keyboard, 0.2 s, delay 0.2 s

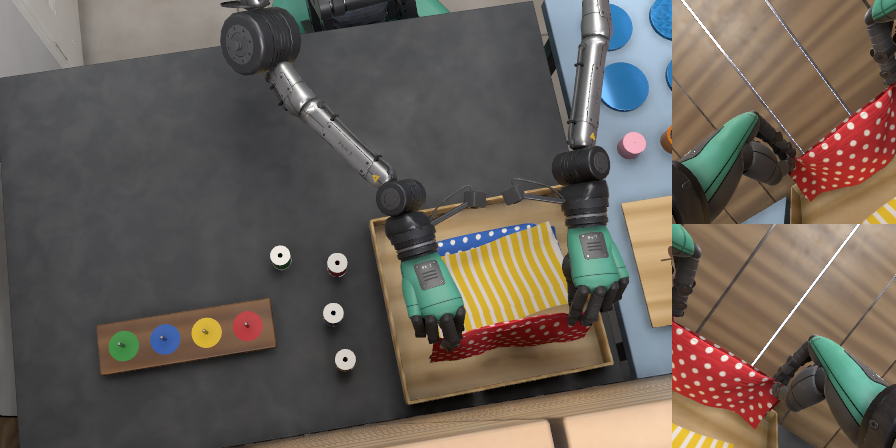R 174 1188 119, 20 73 -65, 21 -68 -70, 0, tips 15 29 123, 21 45 124, 7 43 124, -10 43 56, -22 42 51. L 361 1192 153, 6 74 -67, -6 68 73, 0, tips 15 -32 124, 24 -45 124, 6 -44 124, -10 -43 56, -22 -42 51. Base. Camera 1327, 1 97 24, 100 -1 0

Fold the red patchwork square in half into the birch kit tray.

R> a6 f23 w26 i2 L> a5 f23 w25 i2
